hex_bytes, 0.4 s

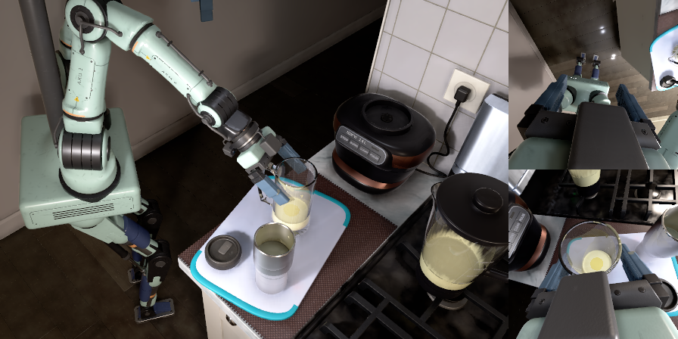R 93 718 646, 70 64 -33, -43 -1 -90, 94. L -117 515 1030, 1 100 0, 32 0 -95, 94. Camera 868, 1 72 69, 100 -2 0

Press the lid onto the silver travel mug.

7FB81080E800800800000800800800800800800000
